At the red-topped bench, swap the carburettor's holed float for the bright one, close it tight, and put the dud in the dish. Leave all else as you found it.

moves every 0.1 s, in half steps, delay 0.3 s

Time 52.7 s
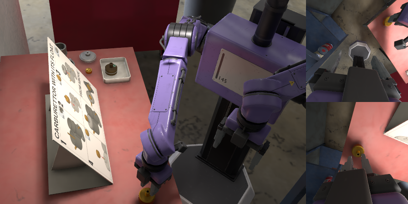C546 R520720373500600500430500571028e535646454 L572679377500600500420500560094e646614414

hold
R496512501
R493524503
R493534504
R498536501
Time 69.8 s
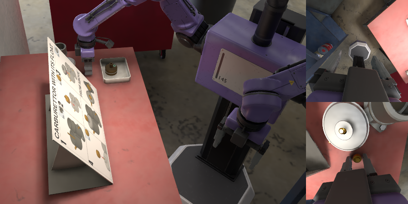C546 R457735510500600500482500598036e516623492 L571679377500600500420500560094e646614414

hold
hold
R500482500
R500458500500494500500
R498440501500458500500
R500444500500416500500
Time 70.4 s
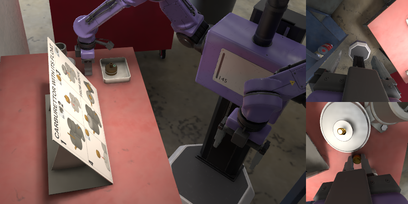C546 R457736510500600500482500598026e515624492 L572679377500600500420500560094e646614414

R496450499500388500500e521472550
R492456498500380500500e518478547
R486456499500378500500e516486528
R486458497500378500500e512494503
R484458496500378500500e509498488
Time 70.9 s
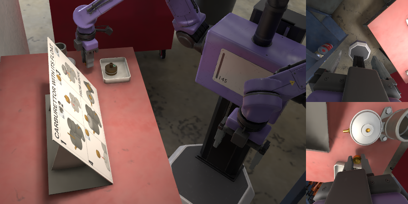C546 R456725510500600500435500576026e521619498 L572679377500600500420500560094e646614414

R481458495500378500500e504500484
R475462494500378500500e499500498
R470466495500378500500e494502507
R467472492500378500500e489504514
R463476491500376500500e483504521
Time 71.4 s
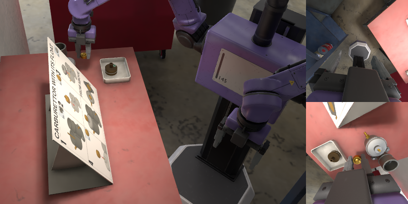C546 R453715509500600500401500489026e524617500 L572679377500600500420500560094e646614414

R461480491500376500500e477504536
R459486492500378502500e472506549
R457490492500378502500e470510557
R459490492500382502500e469514561
R465492492500398500500e471518561
